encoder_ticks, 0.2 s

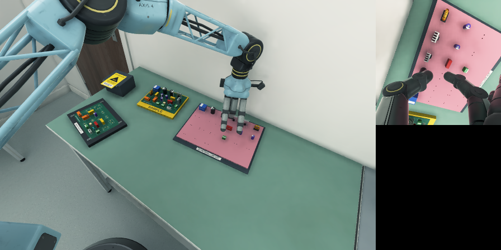R joints 19 67 -43 66 41 65 123, 697 -549 94, -6 1 -100, -99 9 6, 22, tips 0 -24 176, 30 125 157, 0 22 178, -30 123 159. Torso joints 561. Camera 96 -399 674, 66 4 -75, 7 -100 1
2270,2805,1562,2794,2516,2791,3452,22,0,-24,176,30,125,157,0,22,178,-30,123,159,561

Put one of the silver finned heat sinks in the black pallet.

2331,2858,1545,2684,2546,2836,3603,22,0,-24,175,30,124,157,0,22,178,-30,125,156,561
